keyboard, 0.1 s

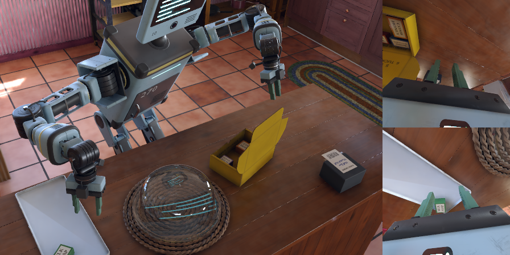R -285 1007 812, -1 98 -20, 100 -1 -10, 59. L 397 911 1370, 26 94 -23, 68 -1 73, 30. Base. Camera 1104, 3 63 78, 100 -5 0

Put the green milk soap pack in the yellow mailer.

R> a14 f2 s20 e2
